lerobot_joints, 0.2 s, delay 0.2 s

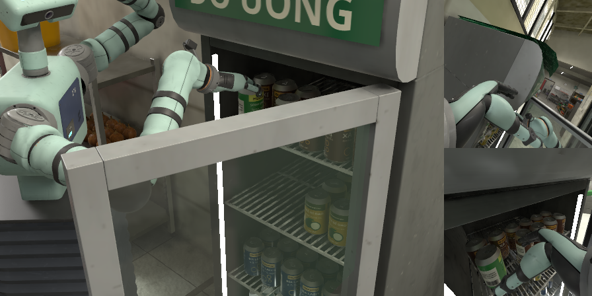R joints 69 51 -31 114 -144 84 -106, 510 -59 1299, 15 78 -61, 98 -19 0, 81, tips 13 -10 103, 18 89 104, 3 90 105. L joints 92 67 -11 137 -128 88 -71, 275 55 1519, 15 -97 -21, -98 -12 -17, 81, tips 13 10 103, 18 -89 104, 3 -89 105. Torso joints 344. Camera 485 -1222 1744, -1 89 -46, 100 0 -3
{"right_j1.pos": 68.5, "right_j2.pos": 51.2, "right_j3.pos": -30.8, "right_j4.pos": 113.6, "right_j5.pos": -144.2, "right_j6.pos": 84.4, "right_j7.pos": -106.2, "right_grip.pos": 100, "right_thumb_x.pos": 12.6, "right_thumb_y.pos": -10.3, "right_thumb_z.pos": 103.3, "right_index_x.pos": 17.8, "right_index_y.pos": 89.0, "right_index_z.pos": 104.3, "right_middle_x.pos": 3.4, "right_middle_y.pos": 89.6, "right_middle_z.pos": 105.3, "left_j1.pos": 91.6, "left_j2.pos": 67.5, "left_j3.pos": -11.1, "left_j4.pos": 136.7, "left_j5.pos": -127.7, "left_j6.pos": 87.5, "left_j7.pos": -70.6, "left_grip.pos": 100, "left_thumb_x.pos": 12.7, "left_thumb_y.pos": 10.3, "left_thumb_z.pos": 103.3, "left_index_x.pos": 17.8, "left_index_y.pos": -89.0, "left_index_z.pos": 104.3, "left_middle_x.pos": 3.4, "left_middle_y.pos": -89.5, "left_middle_z.pos": 105.3, "t1.pos": 343.8}

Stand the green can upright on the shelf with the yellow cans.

{"right_j1.pos": 69.7, "right_j2.pos": 44.0, "right_j3.pos": -36.9, "right_j4.pos": 109.2, "right_j5.pos": -150.3, "right_j6.pos": 81.2, "right_j7.pos": -103.2, "right_grip.pos": 100, "right_thumb_x.pos": 12.6, "right_thumb_y.pos": -10.3, "right_thumb_z.pos": 103.3, "right_index_x.pos": 17.8, "right_index_y.pos": 89.0, "right_index_z.pos": 104.3, "right_middle_x.pos": 3.4, "right_middle_y.pos": 89.6, "right_middle_z.pos": 105.3, "left_j1.pos": 91.6, "left_j2.pos": 67.5, "left_j3.pos": -11.1, "left_j4.pos": 136.7, "left_j5.pos": -127.7, "left_j6.pos": 87.5, "left_j7.pos": -70.6, "left_grip.pos": 100, "left_thumb_x.pos": 12.7, "left_thumb_y.pos": 10.2, "left_thumb_z.pos": 103.3, "left_index_x.pos": 17.8, "left_index_y.pos": -89.0, "left_index_z.pos": 104.3, "left_middle_x.pos": 3.4, "left_middle_y.pos": -89.4, "left_middle_z.pos": 105.3, "t1.pos": 343.8}
